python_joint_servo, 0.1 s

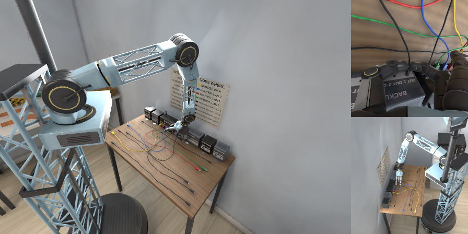R joints -9 70 13 98 22 18 -138, 603 296 45, -16 29 -94, -64 70 32, 1, tips 0 -15 158, 30 106 170, 0 9 159, -30 105 171. Torso joints 769. Base. Camera 322 -640 881, 22 81 -55, 97 -23 5
arm.servo_j([-0.166, 1.225, 0.229, 1.717, 0.377, 0.312, -2.413])
arm.gripper.move(0.001)
arm.move_thumb(0.000, -0.015, 0.158)
arm.move_index(0.030, 0.106, 0.170)
arm.move_middle(0.000, 0.009, 0.159)
arm.move_ring(-0.030, 0.105, 0.171)
torso.move(0.769)
base.move(0.000, 0.000, 0.000)

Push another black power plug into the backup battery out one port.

arm.servo_j([-0.107, 1.178, 0.227, 1.803, 0.424, 0.263, -2.426])
arm.gripper.move(0.019)
arm.move_thumb(0.000, -0.022, 0.158)
arm.move_index(0.030, 0.120, 0.160)
arm.move_middle(0.000, 0.020, 0.160)
arm.move_ring(-0.030, 0.122, 0.159)
